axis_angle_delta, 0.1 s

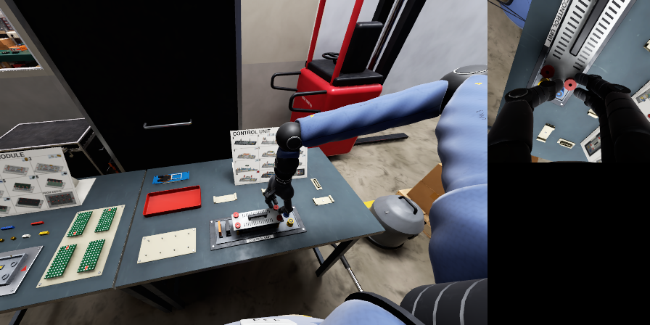R 539 -251 108, 0 0 -100, 90 43 0, 19, tips 0 -21 176, 15 19 178, -15 21 178. Base. Head -12 43. Camera 138 -24 782, 71 -14 -68, -20 -98 0

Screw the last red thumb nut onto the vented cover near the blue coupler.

position: 0.0 0.0 0.4; rotation: -0.02 0.01 1.00 25.0; gripper: 2.6; thumb: 0.0 -0.5 0.0; index: 0.0 0.3 0.1; middle: 0.0 0.4 0.0
head: -0.1 0.0
